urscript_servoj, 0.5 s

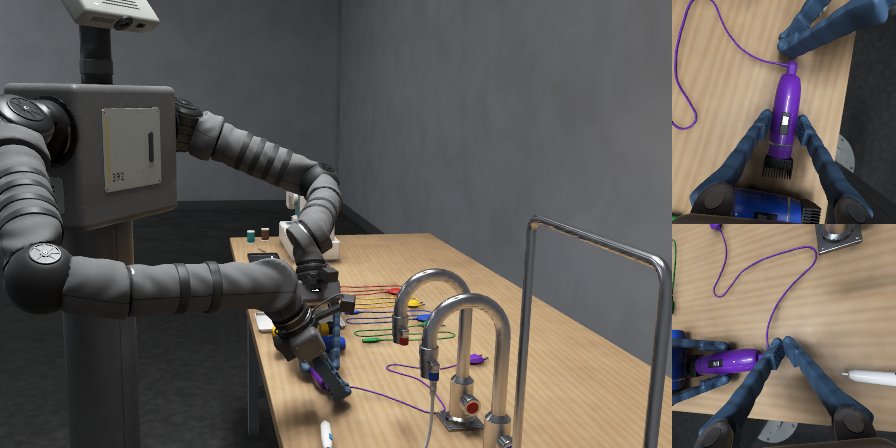R joints 52 38 -71 92 -133 62 -1, 597 -91 26, 31 45 -84, 59 -78 -20, 0. L joints 66 30 -93 103 -143 66 7, 518 3 25, 26 -35 -90, -81 -59 0, 38. Camera 1015 -1162 534, -37 91 -18, 93 38 2
servoj([0.9086, 0.6563, -1.2318, 1.6095, -2.3167, 1.0814, -0.0205]) # right
rq_move(255) # right
servoj([1.1451, 0.5250, -1.6171, 1.7904, -2.4989, 1.1594, 0.1183]) # left
rq_move(177) # left

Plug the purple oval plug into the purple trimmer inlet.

servoj([0.9129, 0.6641, -1.2249, 1.5851, -2.2852, 1.0742, -0.0552]) # right
servoj([1.1410, 0.5257, -1.6160, 1.7898, -2.5025, 1.1540, 0.1212]) # left
rq_move(196) # left
